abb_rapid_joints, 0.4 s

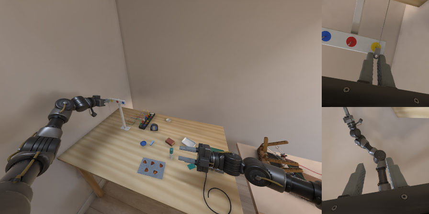R joints 60 45 -88 113 -1 18 -4, 464 -21 275, 7 100 -3, -42 0 -91, 40. L joints 55 45 -11 53 -48 -15 42, 784 562 329, 92 -14 -36, 15 99 0, 9. Torso joints 788. Base. Camera 138 17 726, 83 16 -53, 18 -98 0
T_ROB_R: MoveAbsJ [59.9,44.7,-88.4,112.8,-1.0,17.7,-4.3], vmax, fine, tool0;
T_ROB_R: g_MoveTo 40.3;
T_ROB_L: MoveAbsJ [55.1,44.6,-10.6,53.4,-47.9,-14.8,41.9], vmax, fine, tool0;
T_ROB_L: g_MoveTo 9.4;
Set_torso [788.1];
Set_base [0.0,0.0,0.0];

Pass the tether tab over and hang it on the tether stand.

T_ROB_L: MoveAbsJ [57.5,42.9,-12.3,48.5,-46.3,-13.4,39.0], vmax, fine, tool0;
T_ROB_L: g_MoveTo 6.8;
